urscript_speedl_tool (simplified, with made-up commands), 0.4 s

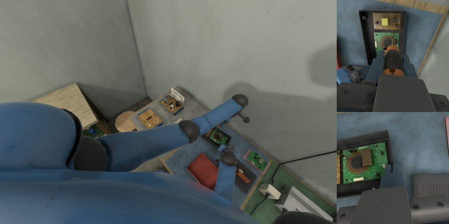R 403 777 239, 43 74 52, 76 1 -65, 2. L 357 657 361, 1 100 0, 77 -1 64, 33. Base. Camera 1622, 0 83 56, 100 0 0

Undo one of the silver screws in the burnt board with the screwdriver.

right: speedl(in_tool([0.000, 0.000, 0.000, 0.00, 0.00, 0.00]), a=5)
right: rq_move(254)
left: speedl(in_tool([0.000, 0.003, -0.017, 0.00, 0.01, -1.32]), a=5)
left: rq_move(193)
set_base([0.000, 0.000, 0.000])
